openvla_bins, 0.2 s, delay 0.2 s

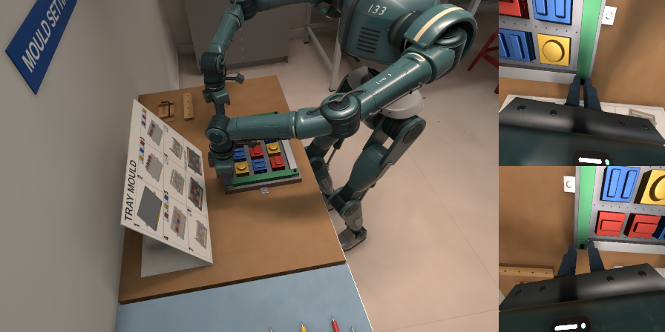R -103 -184 1166, 6 65 76, 45 66 -60, 22. L -64 40 997, 7 65 76, 5 76 -65, 9. Base. Camera 832, -6 -65 -76

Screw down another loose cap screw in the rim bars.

128 131 131 128 125 124 50 128 128 128 128 128 128 0 128 128 128
